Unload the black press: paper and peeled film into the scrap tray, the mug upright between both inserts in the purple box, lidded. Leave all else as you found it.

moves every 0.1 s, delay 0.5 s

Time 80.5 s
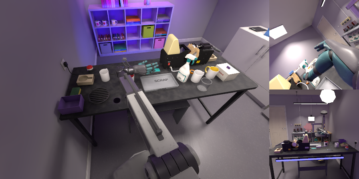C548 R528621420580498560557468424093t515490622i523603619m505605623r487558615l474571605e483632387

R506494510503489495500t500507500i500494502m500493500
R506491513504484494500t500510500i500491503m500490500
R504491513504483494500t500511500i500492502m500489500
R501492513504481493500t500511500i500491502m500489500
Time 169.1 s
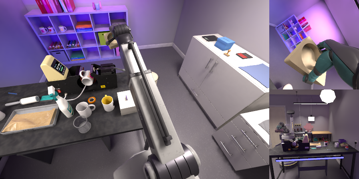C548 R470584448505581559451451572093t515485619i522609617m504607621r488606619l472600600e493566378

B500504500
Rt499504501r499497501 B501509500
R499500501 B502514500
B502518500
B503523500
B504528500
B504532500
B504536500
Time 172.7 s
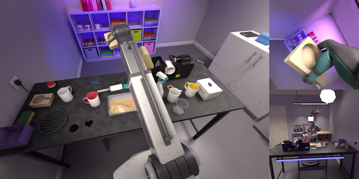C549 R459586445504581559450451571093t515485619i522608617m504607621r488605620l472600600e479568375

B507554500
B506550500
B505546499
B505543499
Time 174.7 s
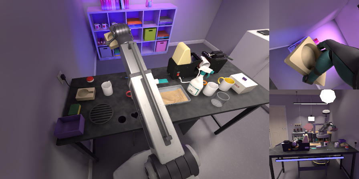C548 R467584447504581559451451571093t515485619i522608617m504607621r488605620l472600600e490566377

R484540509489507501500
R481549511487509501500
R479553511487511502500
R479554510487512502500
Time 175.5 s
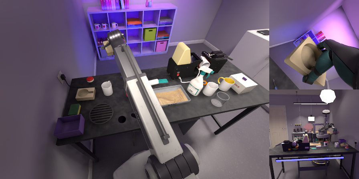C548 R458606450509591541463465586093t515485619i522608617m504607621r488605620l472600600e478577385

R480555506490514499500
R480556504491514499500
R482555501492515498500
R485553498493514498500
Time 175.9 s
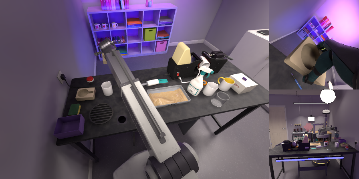C548 R449631453514597522481481596093t515485619i522608617m504607621r488605620l472600600e463591394

R489545497495512498500
R493535497496508498500
R497527498498504498500
R500521499
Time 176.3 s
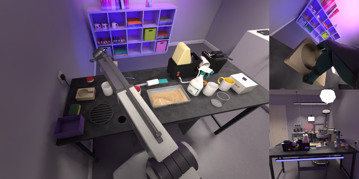C548 R441655454519598505503494600093t515485619i522608617m504607621r488605620l472600600e448608402

R501511500
R501503500
hold
hold
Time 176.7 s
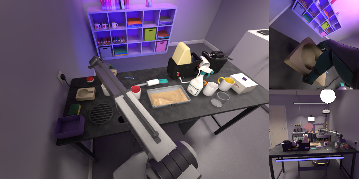C548 R438672452522598497516500599093t515485619i522608617m504607621r488605620l472600600e440621405

hold
hold
hold
R500499500
hold
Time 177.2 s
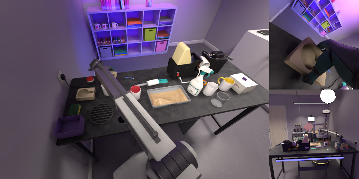C548 R437675452522598497516500599093t515485619i522608617m504607621r488605620l472600600e440623404

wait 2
R501501501
R501503501
R501505500
R501505500
R500505500
R500505501500500501500
R500505501
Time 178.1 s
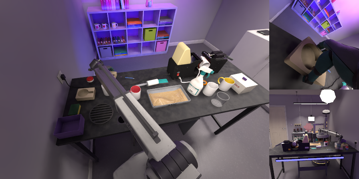C548 R437675452522598497516500599093t515485619i522608617m504607621r488605620l472600600e440624404

R501505501
R501506500
R501506500
R501505500
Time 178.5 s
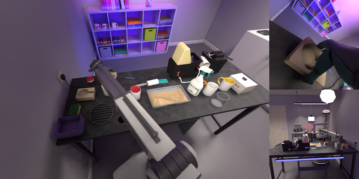C548 R437677451522598497516500599093t515485619i522608617m504607621r488605620l472600600e440626404

R501505501
R501506501
R501500500
hold
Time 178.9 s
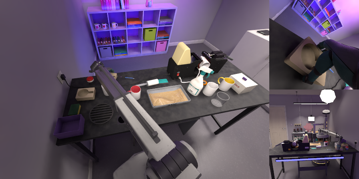C548 R437680451521598497516500599093t515485619i522608617m504607621r488605620l472600600e440628404

R501500501
hold
hold
hold
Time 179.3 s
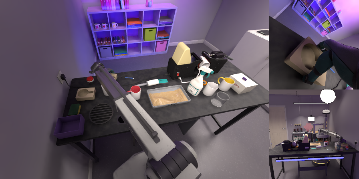C548 R437681452521598497516500599093t515485619i521608617m504607621r488605620l472600600e440629404

hold
R501501500
hold
Rt499504500i500494502r499497501
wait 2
Rt500503501i500495502r500498501
Rt500501501i500499501r500499500
Rt500499500i500501500r501500500
Rt499500500m500501500r500501499l500501500
Rt498500499i500499500m500502499
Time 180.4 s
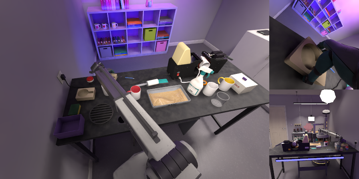C548 R437681452521598497516500599093t515485619i522608617m504607621r487606620l472600600e440629404

Rt500499500i500499500r500501499l500502499
Rt501497499i500502498m500504498r500503498l500503498
Rt502494497i500507494m500507495r500508496l501504497
Rt501493496i500509493m500507496r500510494l500509494
Rt500494496i500503497
Rt499498499i500498501m500502499
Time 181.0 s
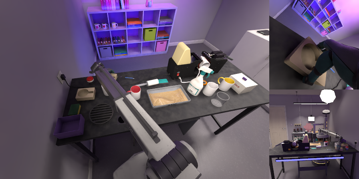C548 R437681451521598497516500599093t514483618i522611616m504609621r487607619l472600599e440629404

Rt502500500l500504497
hold
Rt501500500
R500498501
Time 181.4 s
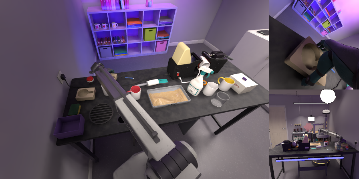C548 R437681451521598497516500599093t513476615i522619610m504616616r487616613l472609594e440629404

R500487501
R501476502
R501469502t500501500
R501468502500498500500t500502501
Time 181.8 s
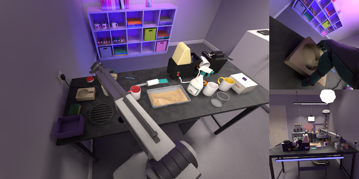C548 R437681451521598497516500599093t515476615i522615612m504616616r487617612l472612591e440629404

R501478501499489501500
R501490500498478503500
R502496500497471504500
R502496500497468505500
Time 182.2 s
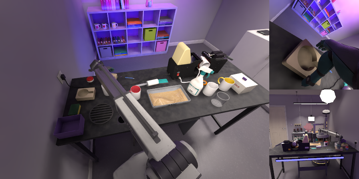C548 R437673452521598497516500599093t515477615i522615612m504617616r487617612l472612590e440622405

R502496500497466505500
R502496499497466505500
R502496500497466505500
R502497500497466505500
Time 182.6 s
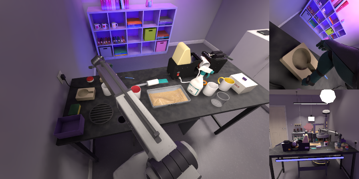C548 R437667452519598500488503599093t515478616i522615612m504617616r487617612l472612590e448616404

R502497500497466505500
R502497500496466505500
R502497501496467505500
R501497501496470505500
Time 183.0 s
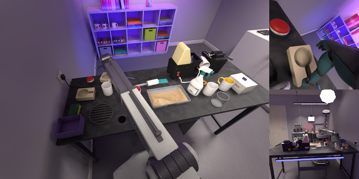C548 R437665452512599503442505581093t515478616i522615612m504617616r487617612l472612590e462613407

R501498500497476504500
R501499500498483503500
R501500500498491502500
R501500501499497501500
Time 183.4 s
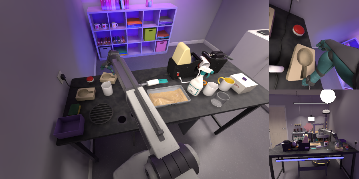C548 R437664452505600503410503543093t515478616i522615612m504617616r487617612l472612590e471613418

hold
hold
hold
Rt500501500i500498501r500498501
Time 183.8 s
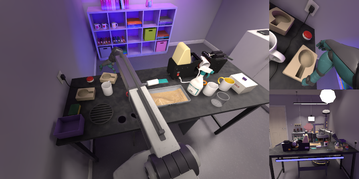C548 R437663451500600501402500518093t515478616i522615612m504617616r487617612l472612590e474613426

Rt501505503i501495504m501497502r500484506l499495504
Rt502508505i502491506m502493505r500450503l501470513
Rt498511505i502488506m502490506r502428481l506437504
Rt500508504i501493504m502491505r504435462l509431482
Rr504463464l509451469
Rr502487480l505481478
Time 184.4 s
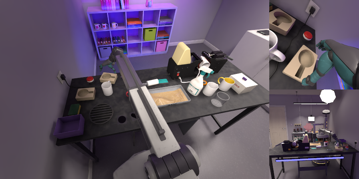C548 R437663451500600500402500518093t515479617i522613613m504616616r487613614l472611591e474613426

Rl503495488
R500501500t499502499i500499500m500498500r500499497l502499494
R499507499t499505499i500496501m500495500
R499514499t499508499i500493502m500492500
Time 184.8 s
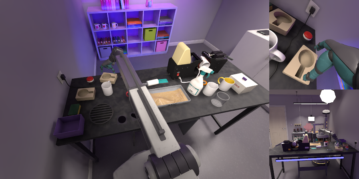C548 R437663451500600500402500518093t515490622i524603619m506605623r491535586l479538584e474613426

R499518498t500505500i500492503m500495500
R498518498500499500500t500505500m500495500
R499517499t500502500i500496501m499500500
R499515500t501513501i500493501m500494500r500499497l501499498
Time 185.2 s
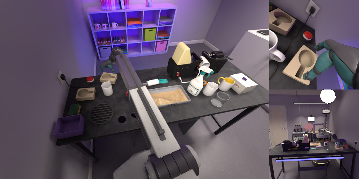C548 R437664451500600500402500518093t515492622i524602619m507603623r491532579l481533571e474614426

R500513500t500502500i501500500m500498500r500500499l501500500
R500513500i500502500m500498500
R501513500
R501512500l500500501
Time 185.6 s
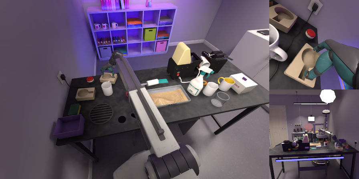C548 R436672450500600500401500517081t515499622i523594622m506597623r491532579l482533571e473621426

R501507500
hold
hold
R500501501t500498500i500501500m500502500
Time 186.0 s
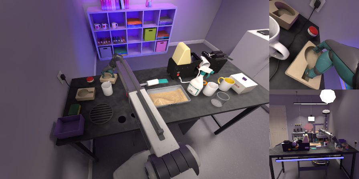C548 R436678450500600500401500517077t515502622i524594622m506594623r491532578l482532570e473626426

Rt500494500i500505499m500505500
Rt500491500i500508498m500509500
R501500500
Rt500493500m500508500
Rt501493499m500508499
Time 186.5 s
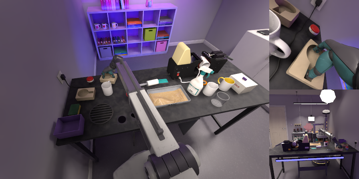C548 R436680450500600500401500517078t515501622i524594622m506594623r491532578l481532570e473628426

Rt501492499m500508499
R500498500t501492498m500509498
R500487500t502491498
R500473501t501493498m500507498
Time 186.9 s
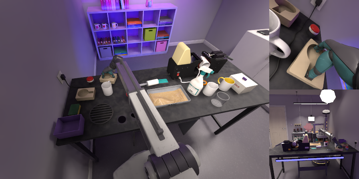C548 R436680450500600500401500517089t514496623i524601620m506599624r491532578l481532570e473628426

R497464502502500500500t501501500i500497501m500501499r500499498l501500499
R492461503504499501500t501507501i500495502m500498500r500499496l502499496
R482455500506498502500
R473452493507497502500t500495498i500503499m500504499r500500501l500501502
R468459477505496501500l500501502
R466469461503496501500m500505499
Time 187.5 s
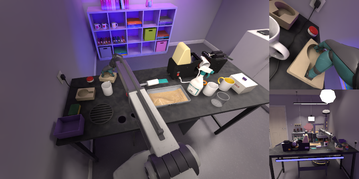C548 R436673450500600501401500517089t515496623i524602620m506599624r491532578l481532570e473619425

R467479450501495500500l500501502
R471488445499495500500
R474494443498495500500t500499500
R477498441498495499500
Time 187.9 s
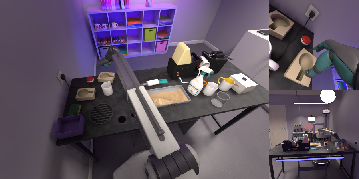C548 R427654449498600509401497513087t515498623i524599621m506600623r491531577l482532568e464604419

R480501440498494499500
R482503439497494499500
R483504439497494499500
R484505439497494499500
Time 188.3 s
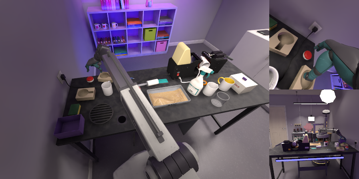C548 R413646427497599511400497507093t515493622i524602620m506603623r491531578l482532570e454599399

R486506439497494500500
R487507439497494500500
R488508439497494500500
R488509438497494499500
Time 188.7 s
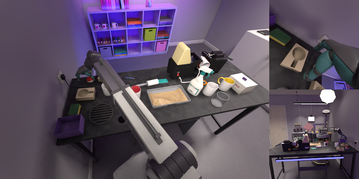C548 R404646401499600508400499498093t515492622i524602620m506603623r491531578l482533570e447599378

R489510439497494499500
R491511443497494500500
R493510455497495500500
R496507468498496500500
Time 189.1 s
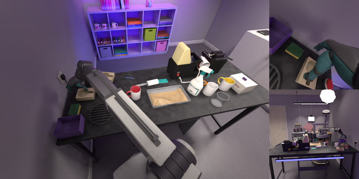C548 R398649374499600505401499490093t515492622i524602620m506603623r491531578l482533570e443602357

R498504483
hold
R500500502499500500500
hold
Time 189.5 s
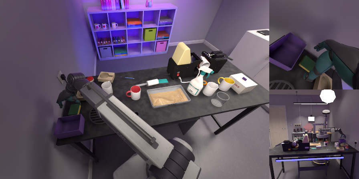C548 R394653348500600502402500481093t515492622i524602620m506603623r491531578l482533570e440606339

hold
hold
hold
R503499515500501500500t500503500i500499500m500498500
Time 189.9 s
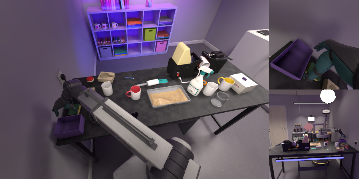C549 R400658341500600501402500479093t515492622i524602620m506603623r491531578l482533570e447610335

R506499531500503499500t500506500i500496501m500494500
R509499546501504499500t500506500
R510499556501505500500t500506500i500494502m500494500
R511499561501505500500t500504501i500502500m500497501l501500500
R513499562501505500500t500502500i500496501m500497500
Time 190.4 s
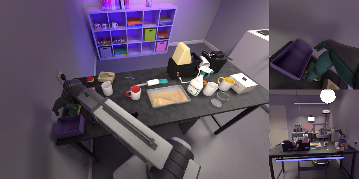C548 R393655342500600500402500479093t515492622i524602620m506603623r491531578l482533570e440606338

R514498562502505500500t500501500
R515499562502506501500
R516499562501506501500
R518500562501505501500
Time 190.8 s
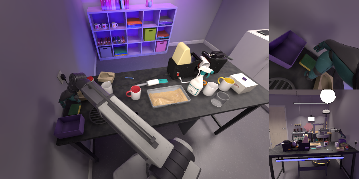C548 R396654362500600501401501485082t515499622i524597621m506596623r491531578l482533570e442606356

R519501561501505501500
R521502559501505501500
R524504558501505501500
R527506557500505501500
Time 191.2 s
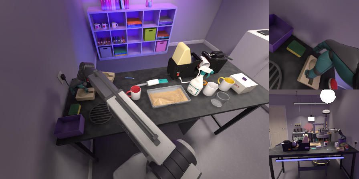C548 R402654389500600502400500493078t515501622i523594622m506594623r491531578l482532570e446605377

R529510556500506500500
R531513553500506500500
R532517550499505499500
R530519547499504499500
